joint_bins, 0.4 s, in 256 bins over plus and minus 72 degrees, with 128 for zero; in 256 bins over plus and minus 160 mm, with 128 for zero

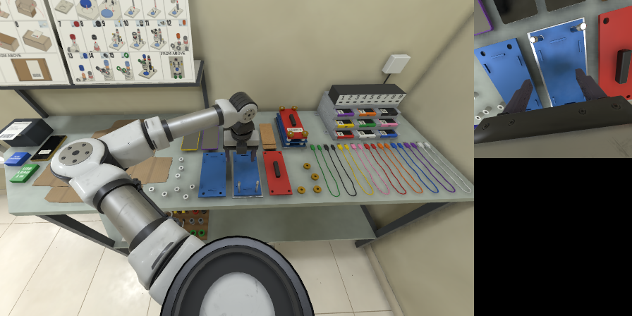R joints -59 94 88 121 88 89 116, 667 -11 75, 4 1 -100, 3 -100 -1, 79. Torso joints 590. Base. Head 0 50. Camera 247 0 577, 64 0 -77, 0 -100 0

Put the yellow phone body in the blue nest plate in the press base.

121 131 122 113 131 126 150 182 128 128 128 128 128 128
